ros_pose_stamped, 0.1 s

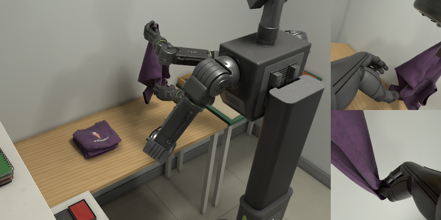R 648 29 540, 63 -71 32, 75 66 0, 0, tips 15 37 103, 16 49 106, 3 47 105, -10 41 102, -23 43 92. L 473 91 333, 80 -52 -30, -55 -84 -2, 51, tips 13 -8 104, 18 -71 105, 3 -71 105, -10 -71 102, -23 -73 92. Base. Camera -595 901 1181, 64 -49 -59, -59 -81 3
right_pose: {position: {x: 0.6476, y: 0.0288, z: 0.5398}, orientation: {x: 0.240, y: 0.533, z: -0.333, w: 0.740}}
right_gripper: {position: 0.0000}
right_thumb: {thumb_x: 0.0146, thumb_y: 0.0369, thumb_z: 0.1029}
right_index: {index_x: 0.0165, index_y: 0.0494, index_z: 0.1062}
right_middle: {middle_x: 0.0028, middle_y: 0.0475, middle_z: 0.1050}
right_ring: {ring_x: -0.0102, ring_y: 0.0412, ring_z: 0.1021}
right_little: {little_x: -0.0229, little_y: 0.0429, little_z: 0.0921}
left_pose: {position: {x: 0.4729, y: 0.0909, z: 0.3332}, orientation: {x: 0.770, y: -0.235, z: 0.571, w: 0.161}}
left_gripper: {position: 0.0512}
left_thumb: {thumb_x: 0.0125, thumb_y: -0.0076, thumb_z: 0.1044}
left_index: {index_x: 0.0178, index_y: -0.0712, index_z: 0.1052}
left_middle: {middle_x: 0.0031, middle_y: -0.0714, middle_z: 0.1053}
left_ring: {ring_x: -0.0103, ring_y: -0.0715, ring_z: 0.1022}
left_little: {little_x: -0.0228, little_y: -0.0728, little_z: 0.0915}
base: {forward: 0.0000, left: 0.0000, turn_left: 0.000}

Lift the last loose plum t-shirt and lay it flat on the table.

right_pose: {position: {x: 0.6474, y: 0.0296, z: 0.5398}, orientation: {x: 0.244, y: 0.520, z: -0.344, w: 0.743}}
right_thumb: {thumb_x: 0.0149, thumb_y: 0.0515, thumb_z: 0.0964}
right_index: {index_x: 0.0165, index_y: 0.0351, index_z: 0.1009}
right_middle: {middle_x: 0.0037, middle_y: 0.0424, middle_z: 0.1029}
right_little: {little_x: -0.0229, little_y: 0.0428, little_z: 0.0921}
left_pose: {position: {x: 0.4726, y: 0.0813, z: 0.3308}, orientation: {x: 0.776, y: -0.193, z: 0.582, w: 0.146}}
left_gripper: {position: 0.0503}
left_thumb: {thumb_x: 0.0125, thumb_y: -0.0080, thumb_z: 0.1044}
left_index: {index_x: 0.0178, index_y: -0.0704, index_z: 0.1052}
left_middle: {middle_x: 0.0031, middle_y: -0.0706, middle_z: 0.1053}
left_ring: {ring_x: -0.0104, ring_y: -0.0715, ring_z: 0.1022}
left_little: {little_x: -0.0229, little_y: -0.0728, little_z: 0.0915}
base: {forward: 0.0001, left: 0.0001, turn_left: 0.000}
